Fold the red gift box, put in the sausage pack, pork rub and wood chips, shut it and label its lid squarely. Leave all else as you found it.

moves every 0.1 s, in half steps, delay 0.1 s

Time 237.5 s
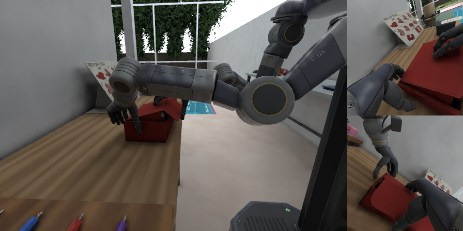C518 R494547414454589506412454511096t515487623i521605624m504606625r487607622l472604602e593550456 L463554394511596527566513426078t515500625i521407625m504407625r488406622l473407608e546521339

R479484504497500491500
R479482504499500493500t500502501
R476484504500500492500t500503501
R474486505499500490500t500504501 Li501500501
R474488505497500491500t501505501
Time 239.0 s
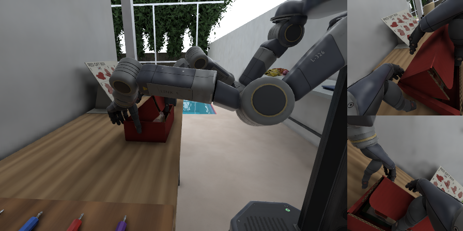C518 R478542416473596503404473511096t515488622i521605624m504606625r487607622l472604602e572539454 L463554394511596527567513427078t515500625i521406625m504407625r488406622l473407608e546522339

Rt500504500 Li501503501
Rt500502500
Li501504501
hold
hold
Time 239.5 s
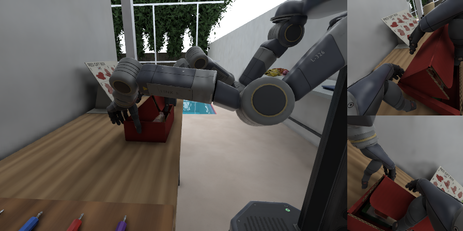C518 R478542416473596503404473511096t515490622i521605624m504606625r487607622l472604602e572539454 L463554394511596527567513427078t515500625i521406626m504407625r488406622l473407608e546522339

hold
Li501504500
R503500500499500499500t500507503i500496502m500495501r500495500l500497502
R503502500499500496500
R504502499500500494500m500496500 L501484499
R506504500499500493500 L497456500499500499500
R504504502499500493500 L501426499497496497500
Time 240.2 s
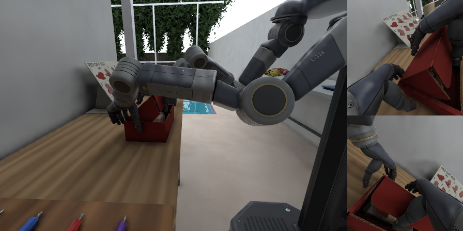C518 R479543416475597503404475511094t515493624i521602626m504601626r487602622l472602604e571538454 L463553394511596527567513427078t515500625i521407625m504407625r488406622l473407608e546521339

L514404495495492494500i500500501
Rt500502500 L533404488492496491500i499497500e485470478
Ri500499500 L558418486490508490500
L575446487492516491500
L577478488493518493500
